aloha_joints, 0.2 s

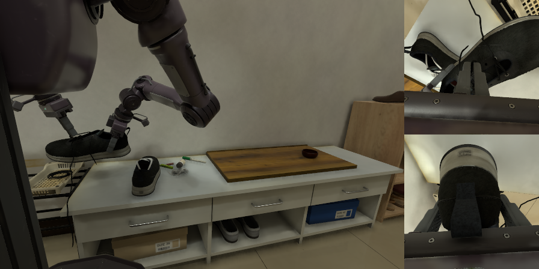R joints 27 31 -34 99 -74 -35 21, 489 -74 568, 24 42 -88, -97 0 -26, 81. L joints 82 41 -96 116 -60 -13 111, 428 40 634, 16 -34 -93, 75 65 -11, 3. Torso joints 471. Base. Camera -331 -235 808, 93 -25 -25, -25 -97 2
[1.436, 0.722, -1.675, 2.020, -1.053, -0.223, 1.943, 0.03, 0.463, 0.548, -0.591, 1.721, -1.286, -0.618, 0.367, 0.74, 0.471, 0.000, 0.000, 0.000]

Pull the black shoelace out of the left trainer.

[1.436, 0.724, -1.675, 2.021, -1.053, -0.222, 1.943, 0.15, 0.459, 0.551, -0.586, 1.724, -1.283, -0.610, 0.366, 0.65, 0.471, 0.000, 0.000, 0.000]
